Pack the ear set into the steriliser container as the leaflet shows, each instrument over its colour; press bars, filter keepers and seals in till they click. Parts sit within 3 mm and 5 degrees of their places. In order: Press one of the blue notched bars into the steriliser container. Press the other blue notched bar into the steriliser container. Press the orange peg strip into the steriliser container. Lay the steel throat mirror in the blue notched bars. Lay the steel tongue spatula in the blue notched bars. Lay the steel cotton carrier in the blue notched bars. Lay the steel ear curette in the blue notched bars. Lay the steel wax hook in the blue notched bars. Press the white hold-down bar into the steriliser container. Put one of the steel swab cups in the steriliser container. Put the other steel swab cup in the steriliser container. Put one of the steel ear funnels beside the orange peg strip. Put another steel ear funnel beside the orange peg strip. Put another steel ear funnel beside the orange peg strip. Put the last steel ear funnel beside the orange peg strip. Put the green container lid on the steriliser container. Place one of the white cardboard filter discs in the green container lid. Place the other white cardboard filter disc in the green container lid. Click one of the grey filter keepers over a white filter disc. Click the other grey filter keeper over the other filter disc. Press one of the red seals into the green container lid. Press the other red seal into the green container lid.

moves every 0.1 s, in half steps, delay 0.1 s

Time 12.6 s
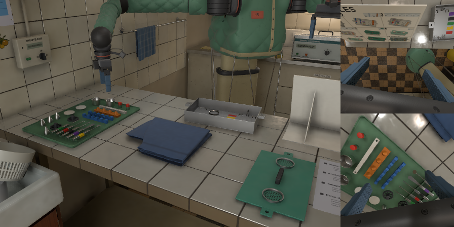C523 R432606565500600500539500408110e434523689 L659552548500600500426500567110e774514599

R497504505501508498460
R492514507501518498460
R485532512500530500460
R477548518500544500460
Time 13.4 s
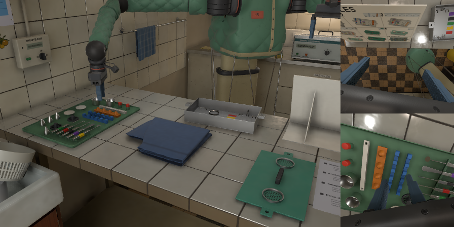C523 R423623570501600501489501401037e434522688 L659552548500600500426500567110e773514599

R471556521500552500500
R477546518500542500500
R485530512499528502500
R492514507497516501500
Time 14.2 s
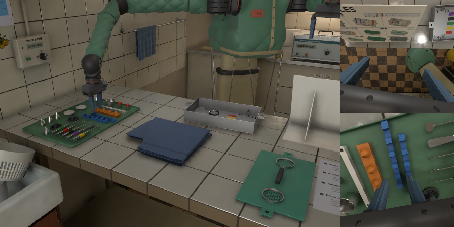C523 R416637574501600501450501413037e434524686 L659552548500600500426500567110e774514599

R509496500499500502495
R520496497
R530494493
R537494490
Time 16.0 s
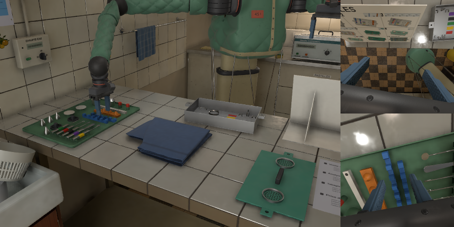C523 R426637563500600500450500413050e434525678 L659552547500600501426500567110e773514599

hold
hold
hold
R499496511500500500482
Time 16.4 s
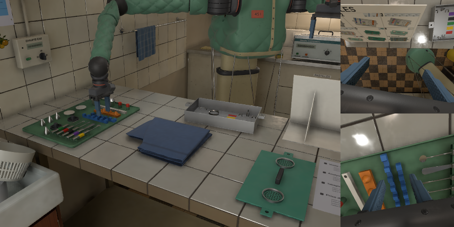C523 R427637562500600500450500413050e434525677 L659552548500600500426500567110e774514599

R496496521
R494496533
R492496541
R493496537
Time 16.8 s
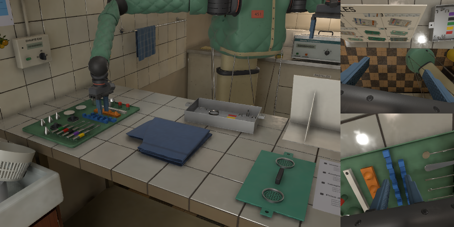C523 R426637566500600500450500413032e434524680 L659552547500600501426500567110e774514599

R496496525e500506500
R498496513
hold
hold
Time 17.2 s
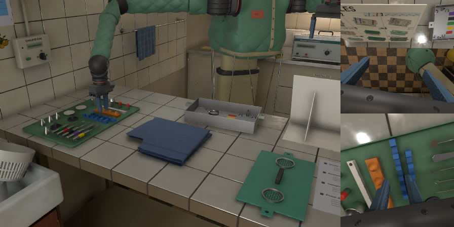C523 R424637571500600500450500413032e434524685 L659552548500600500426500567110e774514599

hold
R496496500
R487494495
R472496488
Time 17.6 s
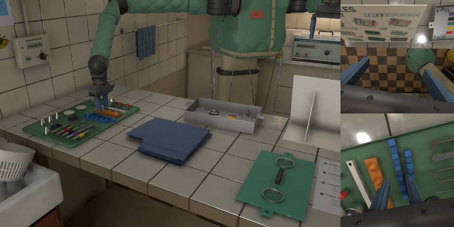C523 R424637571500600500450500413032e434524685 L659552548500600501426500567110e773514599

R462496483
R459496479500498500500
R464496479
R473496486
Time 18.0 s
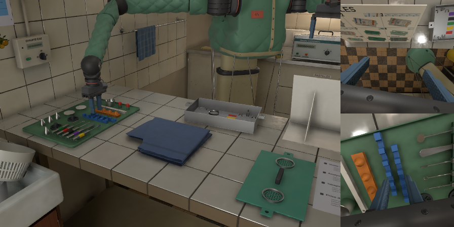C523 R416637567501600500450500413032e434524680 L659552548500600500426500567110e773514599

R485494495
R494494499
hold
hold
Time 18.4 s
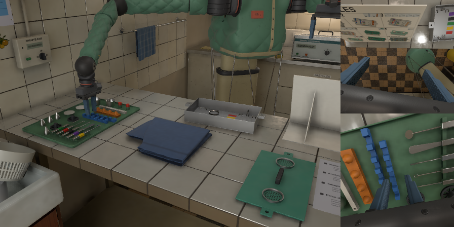C523 R412637564501600500451500413032e434524677 L659552548500600500426500567110e774514599

hold
hold
hold
R512496504e501508485
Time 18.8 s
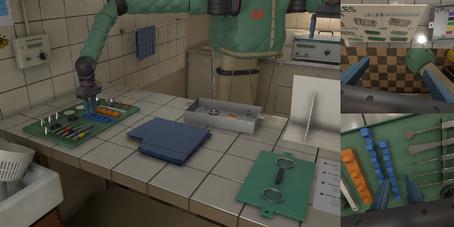C523 R412637564501600500451500413032e434524677 L659552548500600500426500567110e774514599

R525496508e500508491
R546496512e500504496
R562496514
R565494513
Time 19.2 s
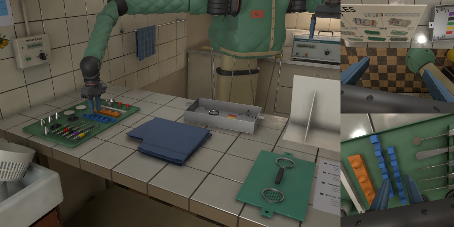C523 R419637566500600500451500413032e434525679 L659552548500600500426500567110e774514599

R559496512500502500500
R543498508
R526498506 L501498503
R513496505
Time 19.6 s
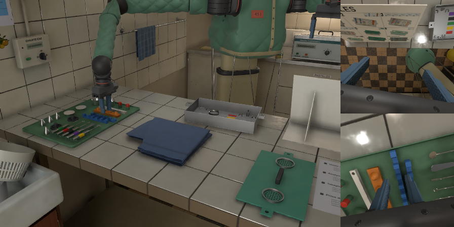C523 R429637567500600500450500413032e434524681 L659552548500600501426500567110e774514599

hold
hold
hold
R501486503
R501474503e500504496
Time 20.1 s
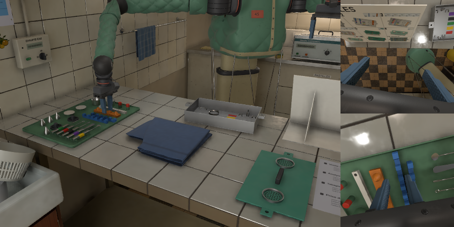C523 R430637568500600500450500413032e434524682 L659552548500600500426500567110e774514599

R501462503e500506500
R501456503e500504500
R501462503
R503474504
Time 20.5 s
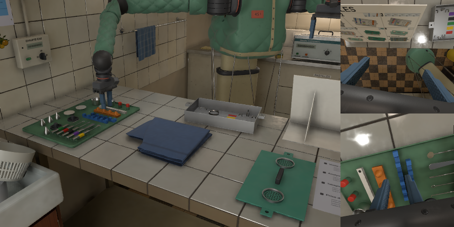C523 R430630568500600500450500413032e434524685 L659552548500600500426500567110e774514599

R504486502
hold
hold
R501496503
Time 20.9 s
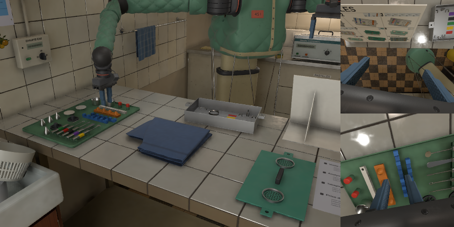C523 R430627568500600500450500413032e434524686 L659552548500600500426500567110e773514599

B501500500
B506495500
B514488500
B521481500
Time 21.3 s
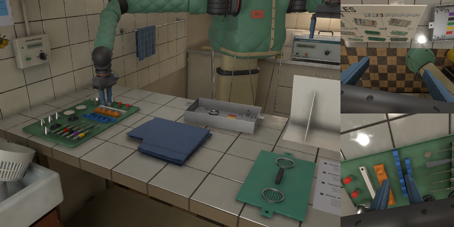C523 R430626567500600500450500413032e433524685 L659552547500600500426500567110e773514598

L495502493500500500500 B525477500
B524479500
B519484500
R506484514499500502500 B511490500
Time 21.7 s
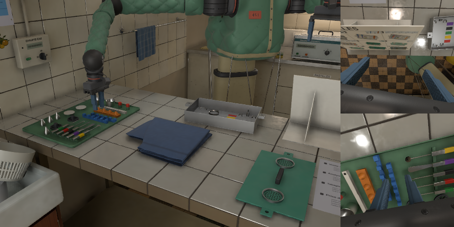C523 R423629554501600500450501413032e427524672 L651553534500600501426500567110e766514586

hold
hold
hold
hold
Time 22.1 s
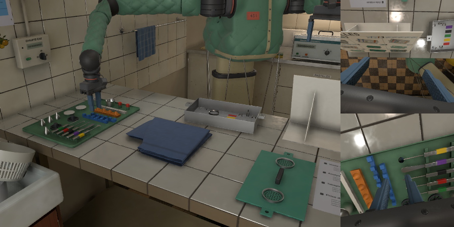C523 R421626553500600500450500413032e425524673 L650552533500600500426500567110e766514585

hold
R495510488
hold
hold
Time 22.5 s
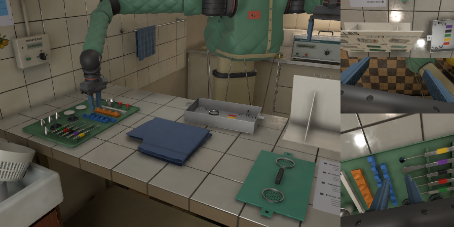C523 R421628552500600500450500413032e425524669 L650553532500600500426500567110e764514583

hold
R501488498500500500518 L506494510
R493492478500500500500
R483494453
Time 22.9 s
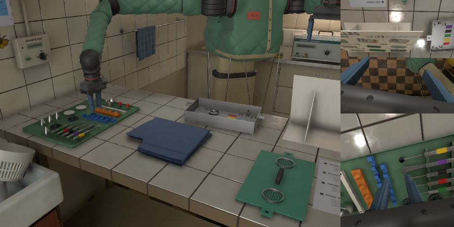C523 R421626552500600500450500413032e425524670 L650552533500600500426500567110e765514584

R471492434
R463486414
R459482400
R456482392
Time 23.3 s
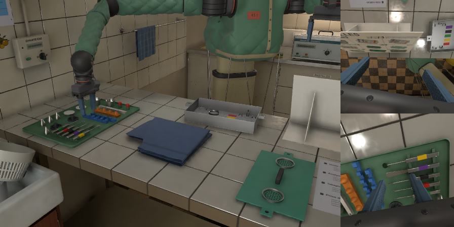C523 R415625537500600501450501413050e425524656 L650553532500600500426500567110e764514583

R454484389
R453496386
R454510389
R457522395e551516347
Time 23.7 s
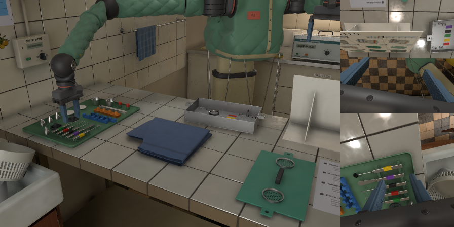C523 R405624513501600501450501413050e429525631 L650552532500600500426500567110e765514584

R462528411498500504500e557518358
R473528434
R482532461
R490526484
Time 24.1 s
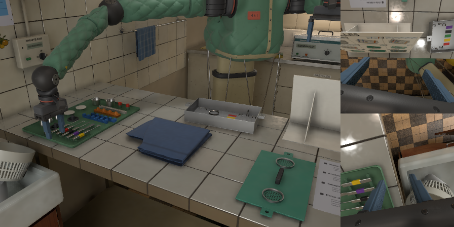C523 R397631493500600501450501413050e438528605 L650553531500600500426500567110e765514584

R496518498
hold
R503500504
hold
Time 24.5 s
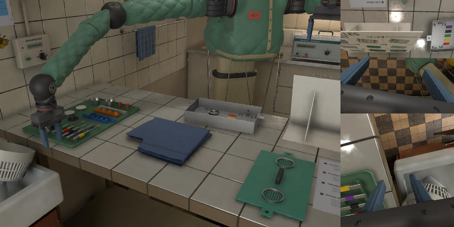C523 R395636490500600500450500413050e441531600 L650552532500600500426500567110e765514584

hold
R503494504
hold
B497503500
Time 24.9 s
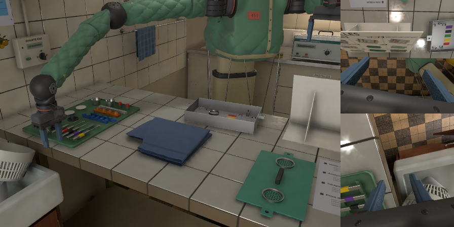C523 R395636490500600500450500413050e441531600 L650552532500600500426500567110e765514584

B489512500
B479522500
B472528500
B472528500
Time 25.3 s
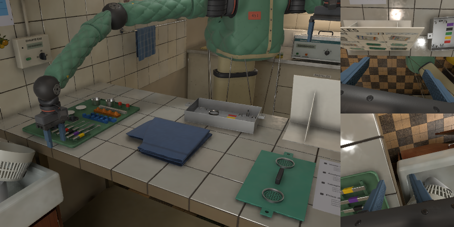C523 R399638494500600500450500413050e444530607 L652553536501600501426500567110e770514590

B479521500
R499498502
hold
hold
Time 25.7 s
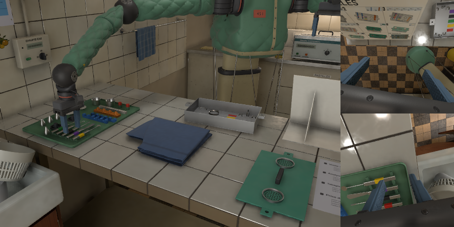C523 R408631509499600498450498413050e451531617 L663550552499600499426500567110e776514600

R493518487
hold
hold
hold
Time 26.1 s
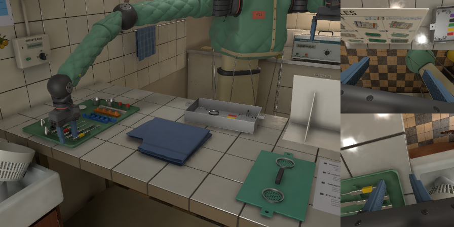C523 R405639503500600501450501413050e452531615 L658554544501600501426500567110e775514599

hold
hold
hold
R497510501500500500482 L494506486
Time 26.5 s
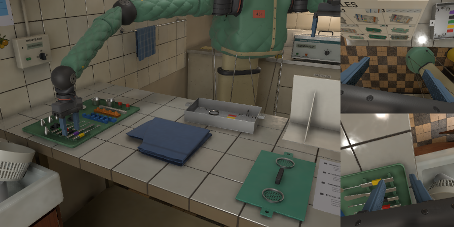C523 R407633508499600499450499413050e451530617 L662551551500600499426500567110e777514601

R503500517500500500500 L496500495
R505484547
R514472570
R516468596
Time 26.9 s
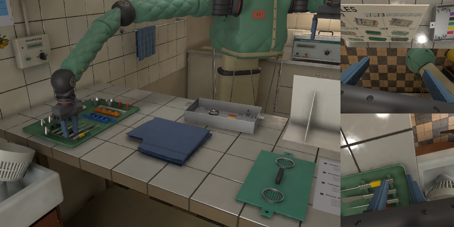C523 R407636509499600500450500413032e448529622 L660553547500600501426500567110e775514599

R520470607
R519480613501500498500
R518488615
R516498614504500497500
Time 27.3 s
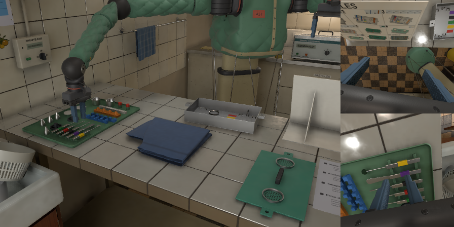C523 R410630532499600499450498413032e439526647 L661552549500600500426500567110e776514600

R518504615e488496588
R517508607e491502579
R516512596
R513522572
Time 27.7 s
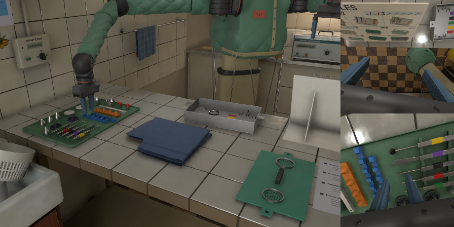C523 R413631554500600500450500413032e436524670 L661552548500600500426500567110e776514600

R509530545
R506528519
R504520506
R501508503
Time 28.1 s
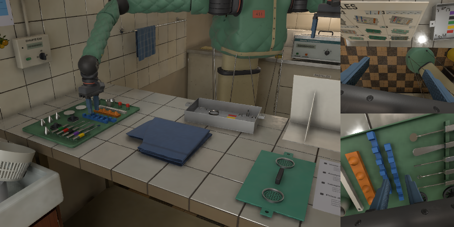C523 R415637565500600500450500413032e435523677 L661552549500600500426500567110e776514600

hold
hold
hold
hold
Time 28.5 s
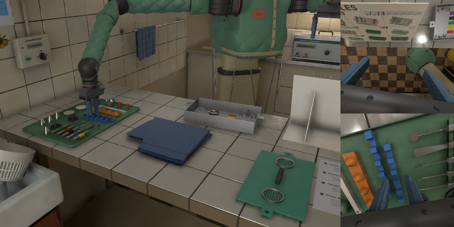C523 R415638565500600500450500413032e435523677 L661552548500600500426500567110e776514600

hold
R502498501500500500488
hold
hold
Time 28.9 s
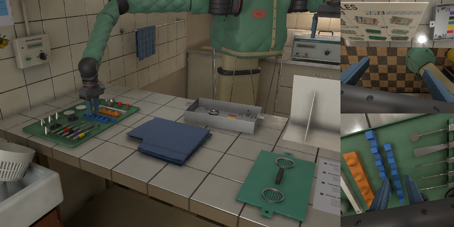C523 R415638565500600500450500413032e435523676 L661552548500600500426500567110e776514600

hold
R501498503
R500506500
R500516500
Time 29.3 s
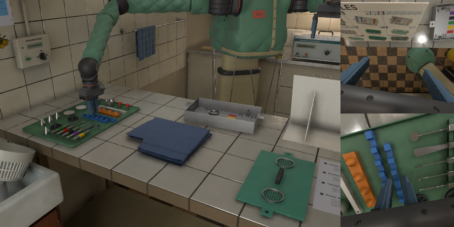C523 R415639565500600500450500413020e435523676 L661552548500600500426500567110e776514600

R500522500
R501524503
R503524504
R502526505
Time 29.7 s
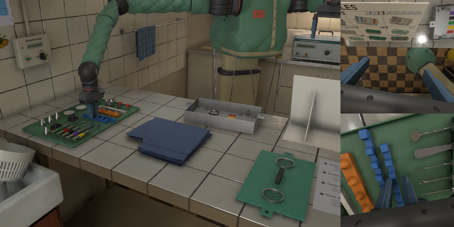C523 R414643565500600500450500413020e435523673 L661552548500600500426500567110e776514600

R503534504
R501536503
hold
R501536503500500500480
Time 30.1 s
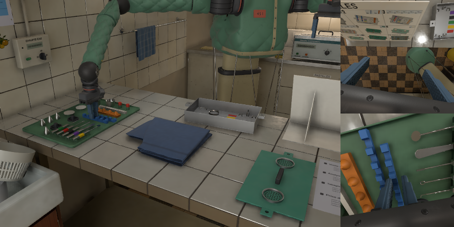C523 R414643565500600501450501413020e436523671 L661552549500600500426500567110e775514599

hold
R502536505
R499536502
hold
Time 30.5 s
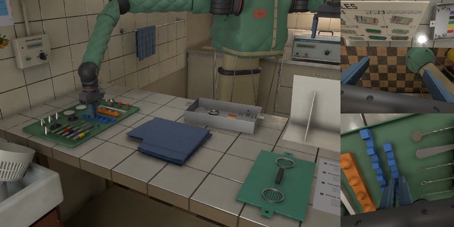C523 R415643565501600502450502413008e436524670 L661552549500600500426500567110e775514599

hold
hold
hold
hold
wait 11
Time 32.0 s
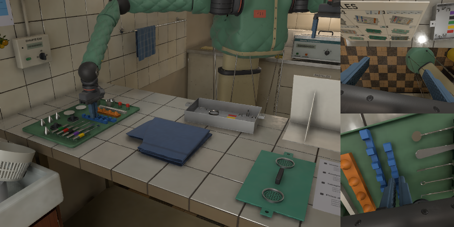C523 R415643565500600501450501413008e436524670 L661552549500600500426500567110e775514599

hold
hold
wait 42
R500526504
R500516504e502508492
